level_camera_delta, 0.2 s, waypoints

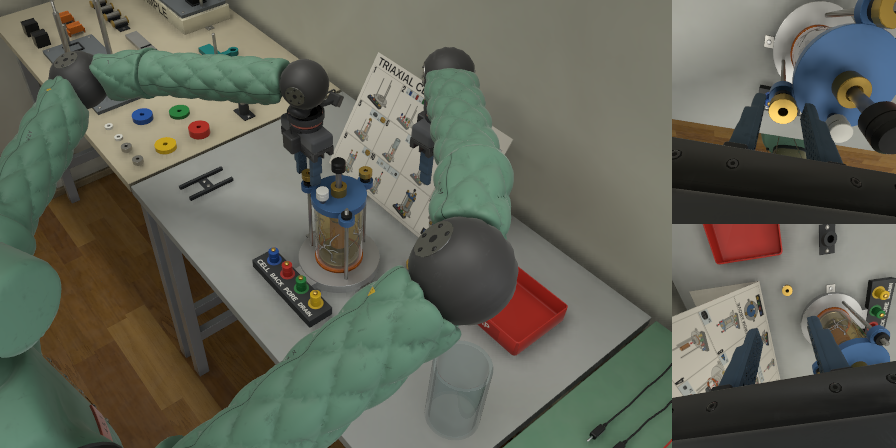R 181 857 998, 0 100 0, -73 0 -68, 47. L -60 919 1065, 0 100 0, 59 0 -81, 38. Base. Camera 1151, 0 71 71, 100 1 0

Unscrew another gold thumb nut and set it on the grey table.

L499500500500500500500 B500500500
